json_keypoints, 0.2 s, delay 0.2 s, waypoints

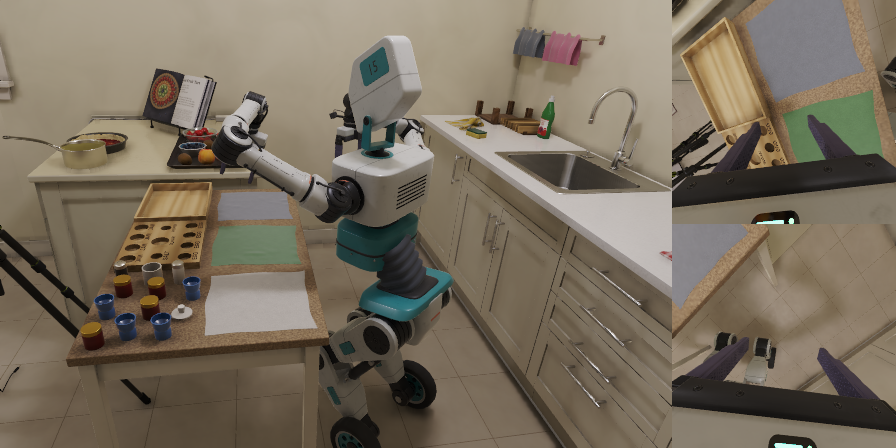R 362 -250 140, 0 0 -100, 0 -100 0, 128. L 487 217 192, 26 12 -96, -77 -57 -28, 87. Base. Camera -699 1171 744, 56 -71 -44, -77 -63 4
{"right": {"points": [362.3, -250.1, 260.2, 362.3, -176.0, 140.2, 362.3, -324.0, 140.2]}, "left": {"points": [455.6, 202.9, 306.6, 445.6, 186.8, 176.6, 528.4, 247.5, 206.7]}, "base": [0.0, 0.0, 0.000]}

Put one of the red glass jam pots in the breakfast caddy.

{"right": {"points": [362.2, -250.1, 259.9, 362.2, -176.1, 139.9, 362.2, -324.1, 139.9]}, "left": {"points": [458.6, 226.3, 303.2, 463.6, 203.1, 174.9, 522.9, 281.5, 203.9]}, "base": [-0.4, 0.1, 0.000]}
